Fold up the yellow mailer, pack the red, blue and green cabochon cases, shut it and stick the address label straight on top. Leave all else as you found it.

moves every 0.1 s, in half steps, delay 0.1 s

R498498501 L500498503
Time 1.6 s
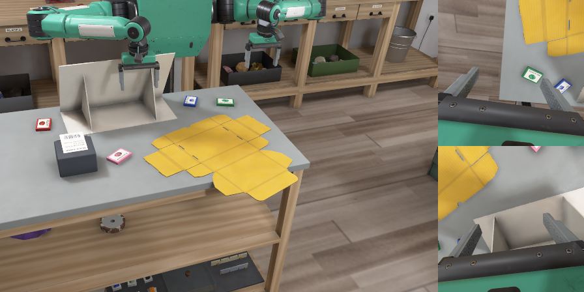C534 R448702625501600500405501468110e359659652 L561697677500600500405500467110e618656750

R500492503 L500492503
R500480503e503482497 L498478501e499482496
R500462503e503464497 L498462501e499464496
R498450501e503454497 L500450503e499454496
R497446503e503454497 L500448503e497454497
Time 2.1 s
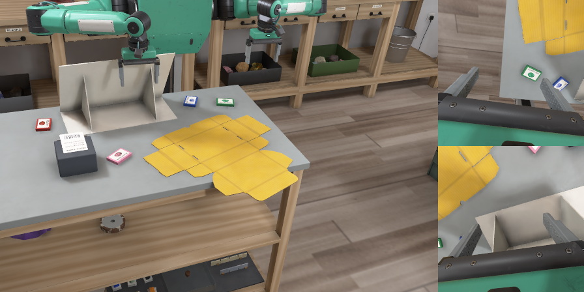C534 R448696625501600500405501468110e359655652 L561692677499600500405500467110e617652750

R500448503e504456499 L498448501e497454497
R500460503e503464497 L498460501e499464496
R498474501e503468497 L500474503e500468497
hold
hold
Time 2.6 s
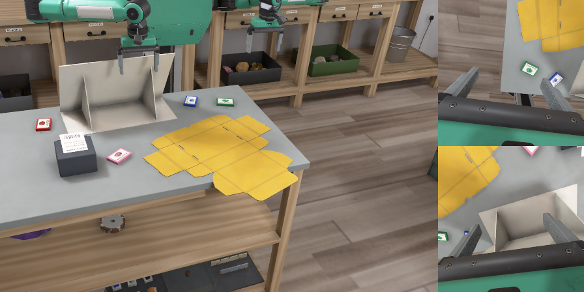C534 R448686625501600500405501468110e359643652 L561682677500600500405500467110e617641750

hold
hold
hold
B500502500
B499509500
B497521500
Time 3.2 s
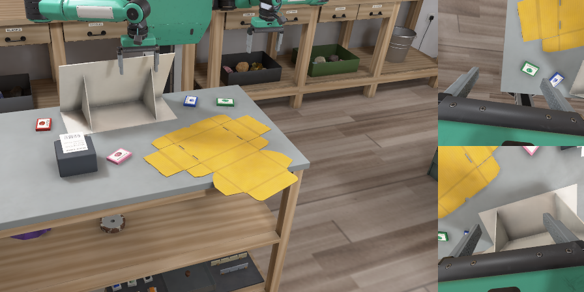C534 R448686625501600500405501468110e360643652 L561682678500600500405500467110e618640750

B495534500
B494544501
L508500506 B493553501
B492560501
B491564500
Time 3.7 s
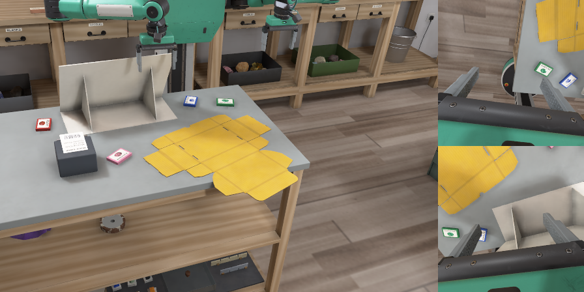C534 R466686634501600500405501468110e377643660 L579682686500600500406500467110e635640759

B491564501
B491563501
B492559501
B493553501
B494543501
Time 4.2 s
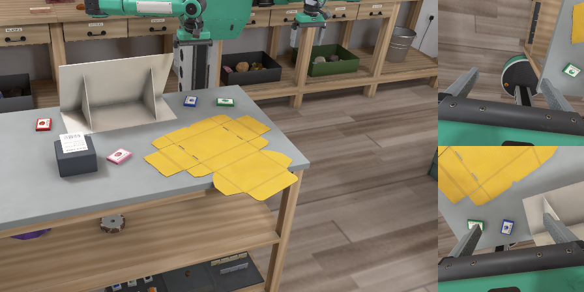C534 R496686649501600500405501467110e407643676 L609682702499600500406499467110e665640774

B496533500
R492500499 B497521500
B499509499
B500506494
B502513483
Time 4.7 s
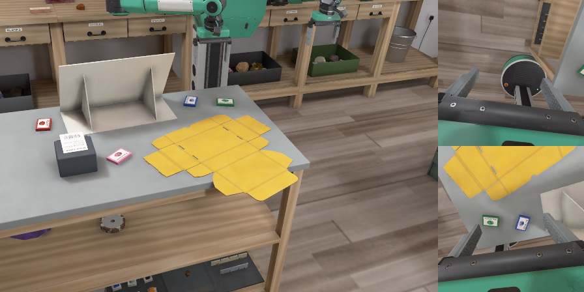C534 R510686656501600500405500468110e421643683 L623682709499600500406499467110e679640780

B503524470
B504534458
B505543449
B507550441
B509556432
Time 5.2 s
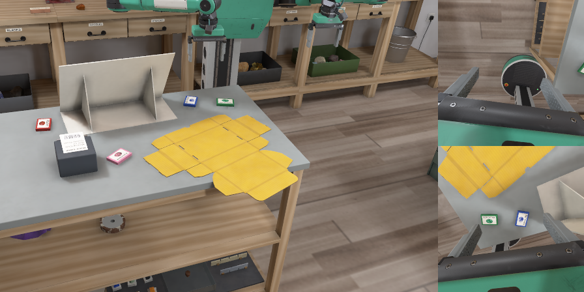C534 R506686661501600500402501479110e421643698 L624682700500600500402500478110e688640765

B510559427
B510563422
B510565420
B510565420
B510563423
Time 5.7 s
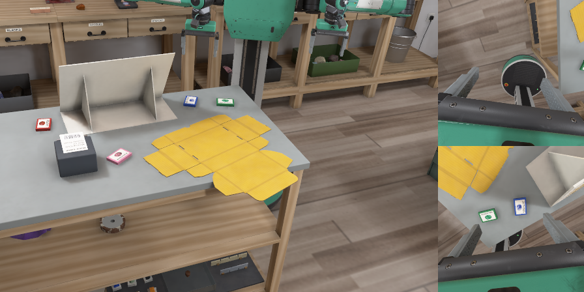C534 R498686675501600500400501509110e430643740 L623682677500600501400500509110e705640715

B510560428
B509556433
B507549439
B506541448
B504533460
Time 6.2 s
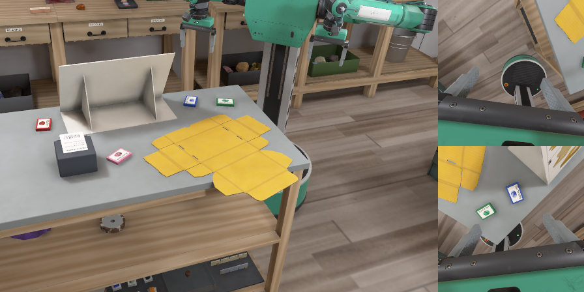C534 R496686687500600500405501532110e442643762 L618682659500600501405499532110e706640683

B503525470
B501515482
B501506492
B503506495
B507512492
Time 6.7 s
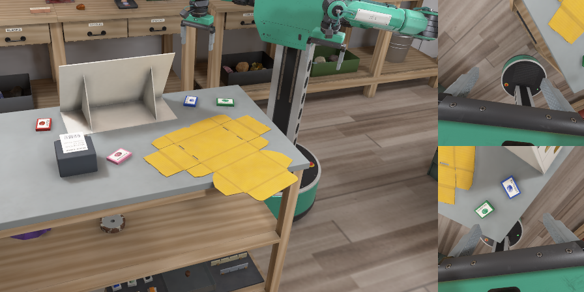C534 R496686692500600499409501541110e450643772 L614682653500600501409500541110e705640667

B511520486
B515528480
B519535475
B524542469
B527547466
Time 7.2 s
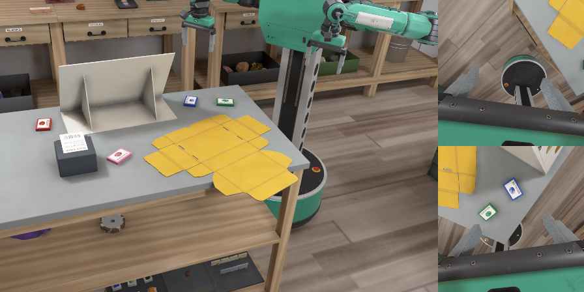C534 R498686688501600499411501547110e456643771 L613682642500600500411500546110e705640651

B530552462
B532556459
B534559456
B535560456
B537562454
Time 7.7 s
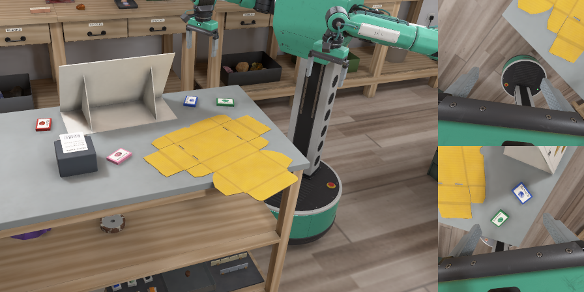C534 R501686678500600499419501559110e472643766 L609682616500600501419500558110e701640612

B535561455
B535561455
B534559456
B532554459
B529551462
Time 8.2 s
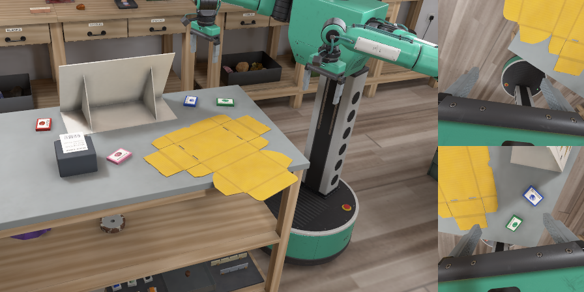C534 R504686665500600499430501571110e490643757 L600682586500600501430499571110e690640567

B526546466
B523540471
B519534475
B515527480
B511520486
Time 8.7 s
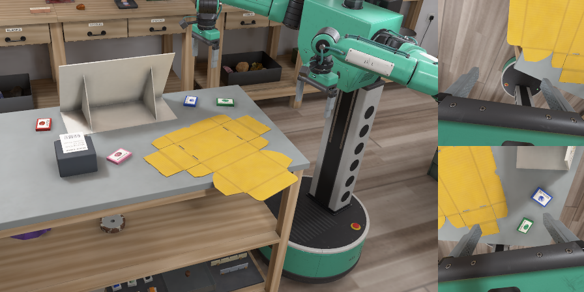C534 R504686656500600499439501579110e501643750 L590682566500600501439499579110e677640536

B506512492
hold
hold
hold
hold
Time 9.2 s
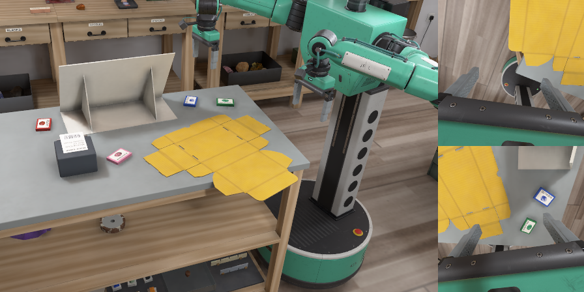C534 R505686655500600499441501581110e504643747 L588682562500600501441500581110e674640529

hold
hold
hold
hold
hold
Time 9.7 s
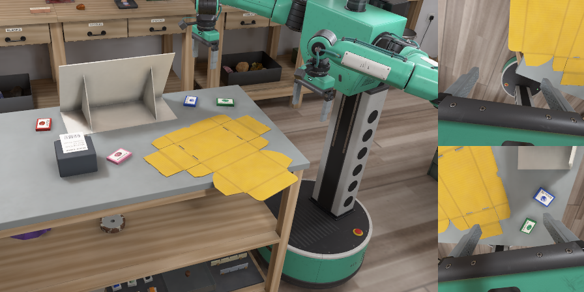C534 R504686655500600499441501581110e504643747 L588682562500600501441500581110e674640529

hold
R507510489499510496490 L496512514500508500460
R515524474499520490500 L489526530498520501500
R526544453499534483500 L480548551497536500500
R531558435498548476500 L471564568497548500500
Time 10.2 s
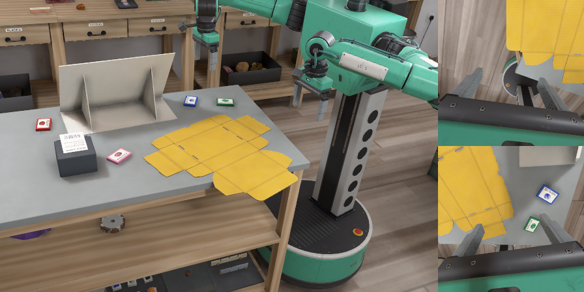C534 R506688652504600499447503585100e504644745 L586684565500600500447500584087e671641529

R535566426495554473500 L466574575498554501500
R538566424495556473500e493538448 L466576581498556501500e421522509
R540566423495556473500e495542450 L467576582496556501500
R538564424495556473500e497544456 L469574581497554503500
R537566422496556470500 L466576581498556501500
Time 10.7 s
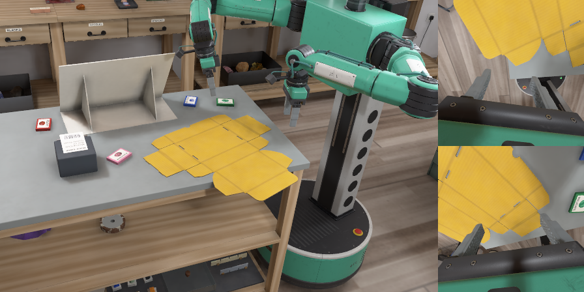C534 R515705632525596490495512599100e501653731 L577704584500600497492503600070e652646531

R535566421496556470500 L466576581498556501500
R534566419495556473500 L466576581497556503500
R533564421495558473500 L466576581497556503500e413536539
R534562422495556473500 L466572578498554501500e415534542
R532560426495554475500 L469568575498552501500
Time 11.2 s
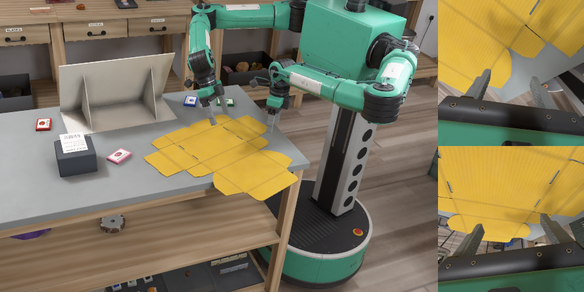C534 R524725609541585468552507585100e502670718 L566727608497600496548505588070e625658541

R524548441496542480500 L476556559498540501500
R515528462497528487500 L485534538498526501500
R509512479498514494500 L494516518498514501500
hold
hold
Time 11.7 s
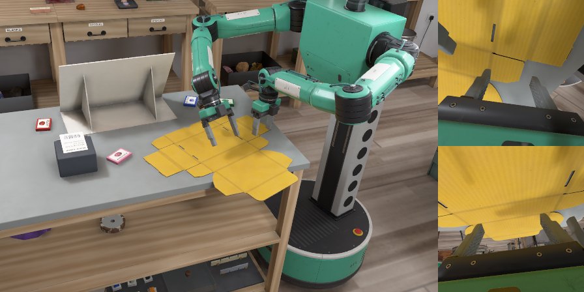C534 R529734598542579455574499568100e504676714 L561738619496600495570506571070e615663547

hold
hold
hold
R504496502 L503496500
hold
hold
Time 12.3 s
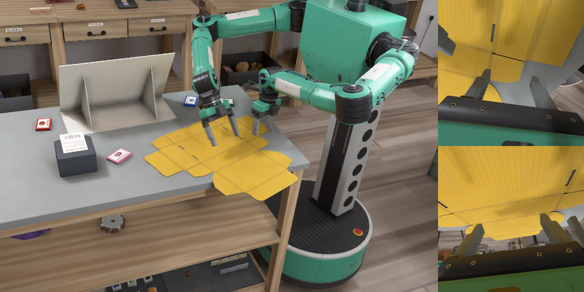C534 R529734598542579455574500567100e504676714 L562737619495600495570507571070e616663547

hold
R502518499 L504516499
R503538497 L505534496
R505544496 L503538497
R503534497 L502532499
R503526500 L503524500
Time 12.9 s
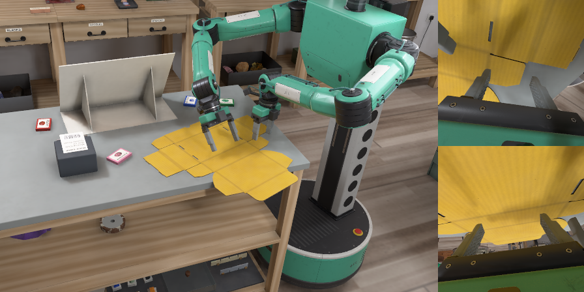C534 R529740597542579455574500567100e505680713 L562743618496600495570506571070e616667547

R501518502 L503518500
R503516500 L501514502
R503520500 L501512502
R503522500 L500510500
hold
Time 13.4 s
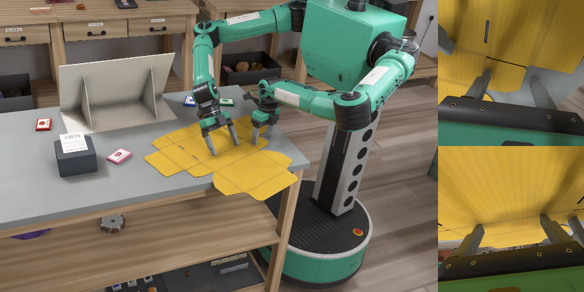C534 R529744597542578454574500567100e505682713 L562747618495600495570507571069e616669547

hold
R503518500 L497506497
R503516500 L494502492
L488500489
L486500486
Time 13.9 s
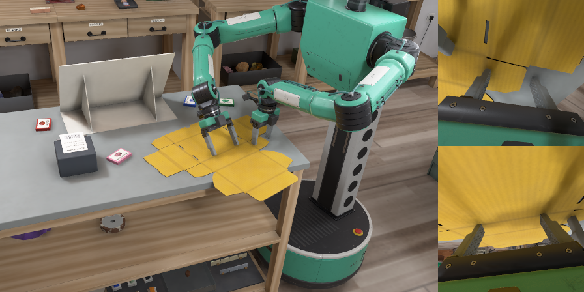C534 R529744597542578454574500567100e505682713 L562747618497600496570505571071e616670547

L487500487e498494501
L488500489e498494501
L492500491e500498500
L495500494e500500500
Le498500501
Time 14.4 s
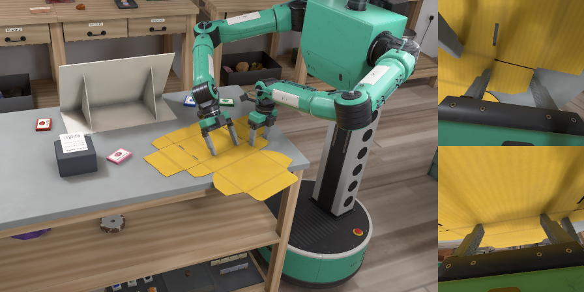C534 R529744597542578454574500567100e505682713 L560747616496600496570505571071e616669547

hold
hold
L494500492
L492500491499498506500
R504516502 L492496491507498520500
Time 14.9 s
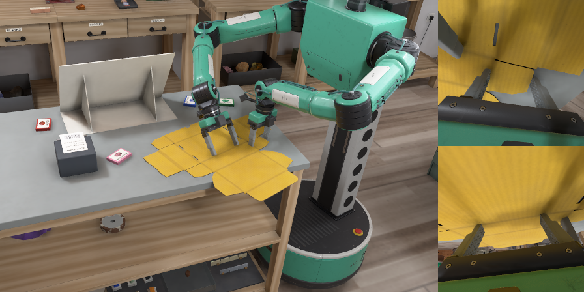C534 R529744597542578454574500567100e505682713 L559747616496600496570505571071e616669547

L494490492511498538500
L495484491510498552500
L494480492504502554500
L493478495495510544500
L490478498486514527500
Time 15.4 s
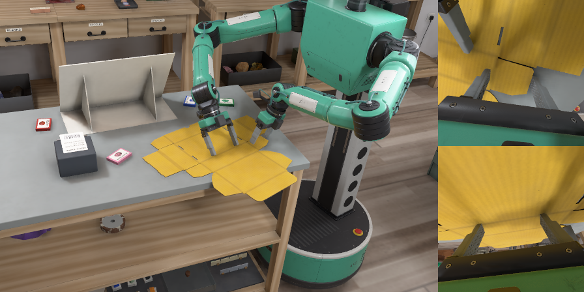C534 R528744596542578454574500567100e505682713 L559744615461592504566525571071e632673538

L488476495481508511500e481476505
L487472490478500502500
L481468487476496494500
L477470482478494487500
L475472479480492483500
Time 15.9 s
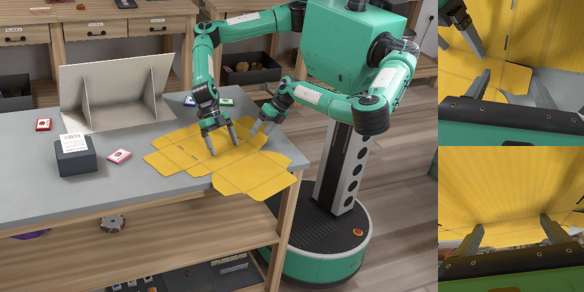C534 R528744596541578454574500567100e505682713 L557737614459591491569537562071e623665542

L476476478483492480500
L478478480490492479500
L476484478499492477500
L476500478508496475500
L476514478516498476500
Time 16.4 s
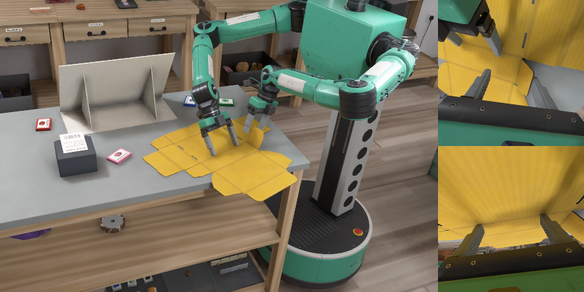C534 R528744596542578454574500567100e505682713 L551733609477595481571530564070e617659546

L482530484522500476500
L488536489524500475500
L493524495516500484500
L499508498
hold
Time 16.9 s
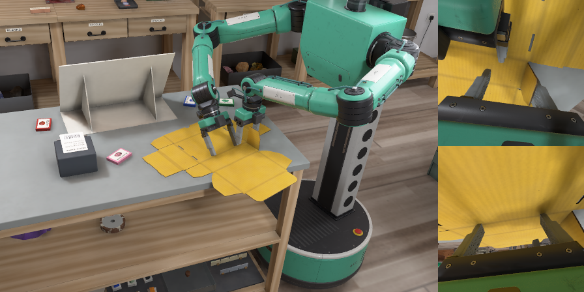C534 R528744596542578454574500567100e505682713 L547739605498600498574503567070e616665546

hold
hold
L504508502503500497460
L507514505503500495460e497506503
L513510510502500496460e497504503
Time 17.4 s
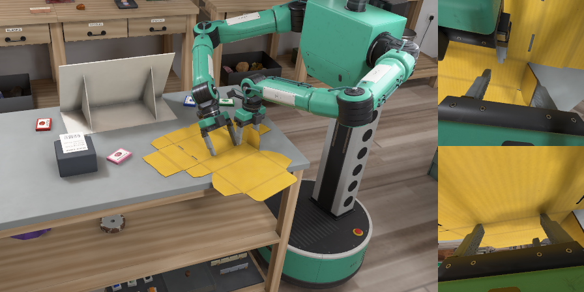C534 R528744596542578454574500567100e505682713 L547740605499600499574501567049e616666546

L518502516502500499462
L523500518
L513506510
L512508508
L513508510
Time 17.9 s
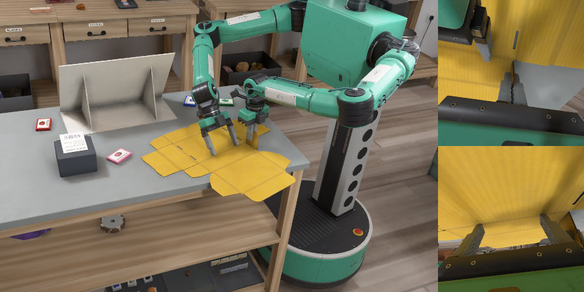C534 R528744597541578454574500567099e505682713 L551740609500600500574500567002e617666546

hold
hold
hold
hold
R504494502
R504472502 L511506504503502495500
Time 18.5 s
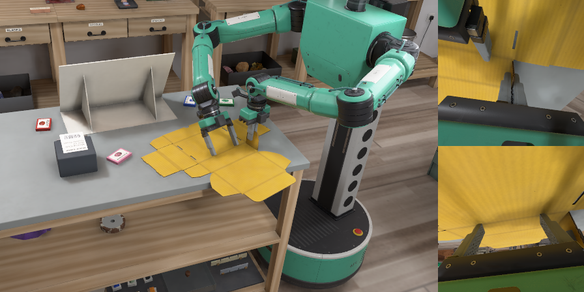C534 R528744597542578454574500567099e505682713 L552740609498600498574503567002e617666546

R504452499e494470499 L518502485502512496500
R503448500 L526496463502526499500
R503464500 L531496453500532500500
L530496454500532500500e539486475
L527496457499532498500
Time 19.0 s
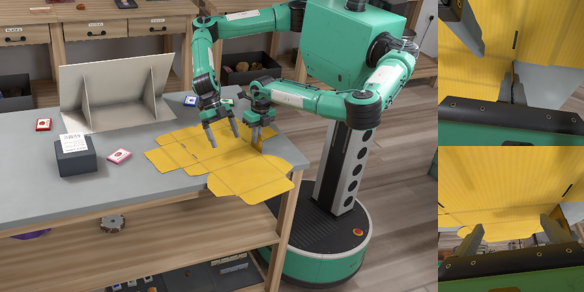C534 R529734597542579455574500567100e504676713 L557740602500600500586500552002e625664541

L523496459499532498500
L522498461499532498500
L521500459500532500500
L518500462498532501500
L515498464498532501500
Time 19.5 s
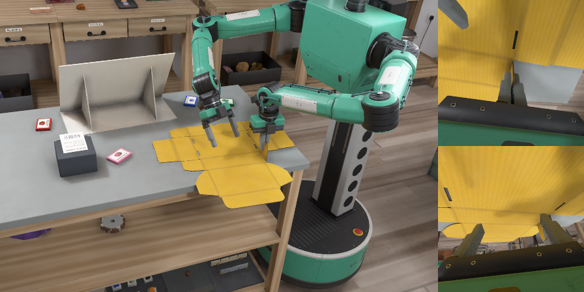C534 R529734597542579455574500567100e504676713 L562740592500600500596500527002e633662536

L511498467499532498500
L509498467499532498500
L503498469500532500500
L494498471498532501500e506494498
L487498475498532501500e494490502
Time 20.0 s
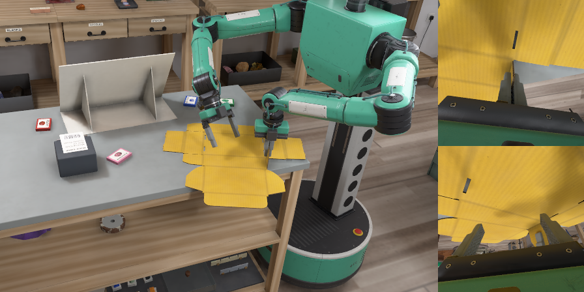C534 R529735597542579455574500567100e504676713 L565740583500600500600500496002e640662534

L481498477500532500500
L478500480500532500500
L476498481498532501500
L476498484498532501500
L476498486500532500500
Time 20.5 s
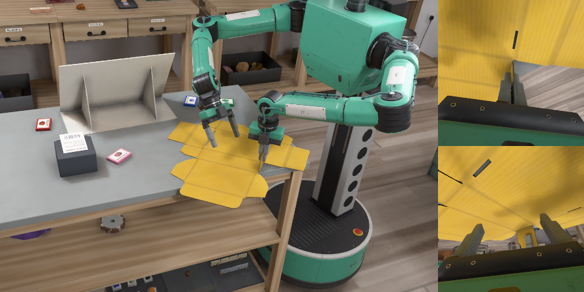C534 R529735597542579455574500567100e504676713 L559740575500600500593500464002e638661534

L475498489500532500500
L474498491498532501500
L472498492498532501500
L472498495500532500500
L473498499500532500500e472498513
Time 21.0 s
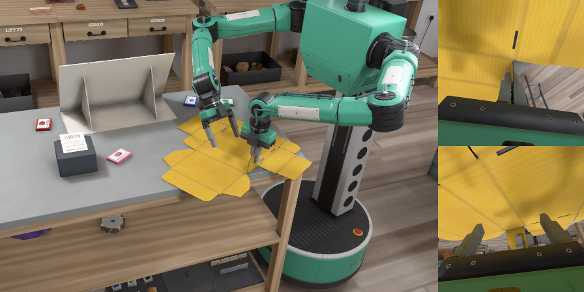C534 R529735597542579455574500567100e504676713 L552740573500600500580500440002e634661536

L473498502498532501500
L477500501498526501500
L486504502500518500500
L494502502
L500500503500504500500
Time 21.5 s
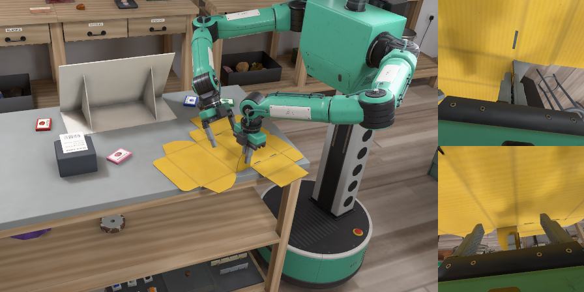C534 R529735597542579455574500567100e504676713 L546740572500600500563500422002e629661538

hold
hold
R503498503500496500500 L501500502500500500540
R505498506500488500500 L501500502500500500540
R507498512500474500500 L503500500500500500540
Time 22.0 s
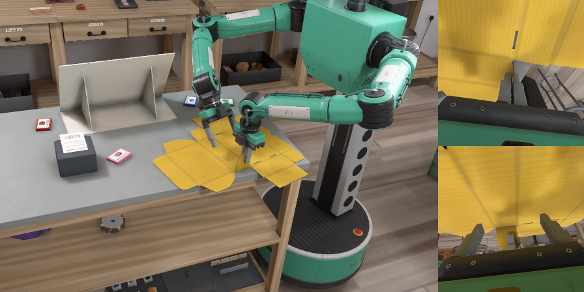C534 R529735597542579455573500568100e504676713 L545740572500600500561500421008e629661539

R510496515500462500500 L503496500498500501540
R511496519500456500500 L501482502
R511496522500454500500 L501464502
R511496522500452500500 L501438502
R511496522500452500500 L505424506500496500500
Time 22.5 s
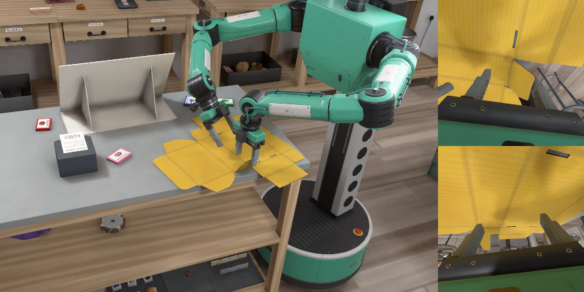C534 R531734601554579471547500588100e505679709 L545737572500600499561500421070e629660538

R509496524500452500500 L511438525501482502500e498470501
R509496524502452499500 L517468546501466502500e497478503
R506496523502452499500 L525494565501452502500
R505498522500452500500 L530510577501442502500
R505496522500452500500 L530516582501438502500
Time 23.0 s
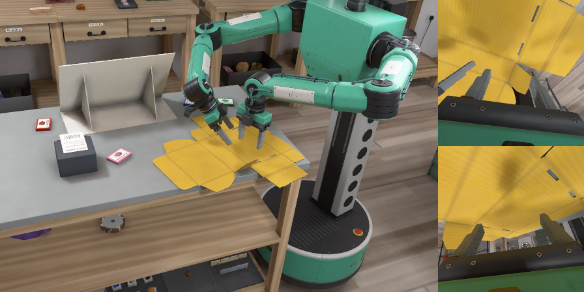C534 R533734607562579500499500600100e508679698 L549726583498600500581501441070e629654538

R505496525500452500500 L530518582500438503500
R504496523500452500500 L531518581500438503500e475506513
R504496523501454502500e512484458 L531518581501438502500
R504496520501456502500e513486463 L530516579501438502500
R503496519500460500500e513494468 L531518581501438502500
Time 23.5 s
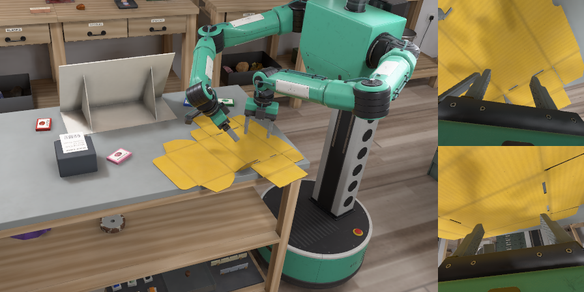C534 R533734612557579524460500592100e510677691 L556730602496600499599503489070e624655541

R502498514500470500500e510500478 L531518581501438504500
R501496510500480500500e507496484 L530518579501438504500
L530516579501438502500
L530516577501442502500
R503500503 L523512559501454502500
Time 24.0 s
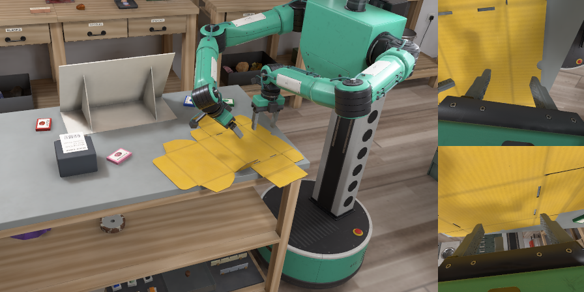C534 R533733615549579537439500579100e512675687 L564736626495600497586506550070e611661550

L516508538501470502500
L508502519500486500500
L505500506500496500500
hold
hold
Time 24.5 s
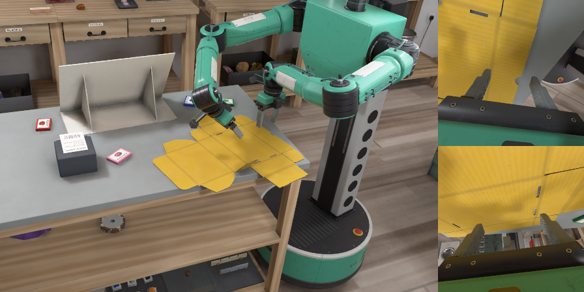C534 R534733615549579537439500580100e512675687 L567738633495600496575507566070e607663553

R501516502 L501514502
R503534503 L501528502
R504542502 L501536502
R503538500 L501534502
R503530500 L504528502
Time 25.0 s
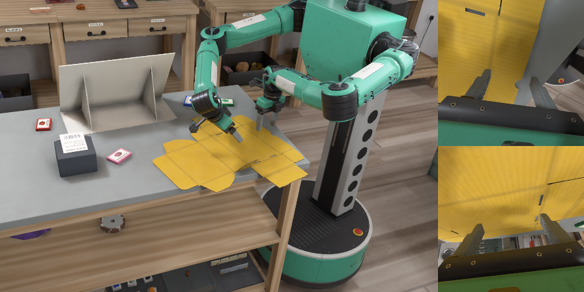C534 R534739616549579537439500580100e513678686 L567743633495600496575507565070e607666554

R503522503 L501520502
R503516503 L501514502
R501512502 L501512502
R501514502
L503510500
